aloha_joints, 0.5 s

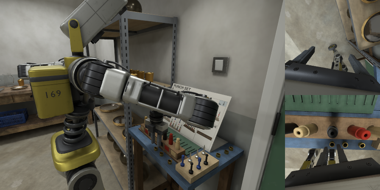R joints 67 42 -98 117 64 -78 -112, 334 -133 42, 0 0 -100, 20 -98 0, 28. L joints 94 139 -106 134 -101 83 -133, 120 471 144, 0 0 -100, 78 -63 0, 110. Torso joints 485. Base. Camera -79 -628 482, 54 80 -28, 83 -56 -2
[1.636, 2.433, -1.843, 2.343, -1.770, 1.446, -2.316, 1.00, 1.177, 0.727, -1.714, 2.045, 1.120, -1.359, -1.954, 0.25, 0.485, 0.000, 0.000, 0.000]

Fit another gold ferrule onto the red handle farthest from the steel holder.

[1.636, 2.433, -1.843, 2.343, -1.770, 1.446, -2.316, 1.00, 1.118, 0.699, -1.747, 1.976, 1.046, -1.300, -1.959, 0.25, 0.485, 0.000, 0.000, 0.000]
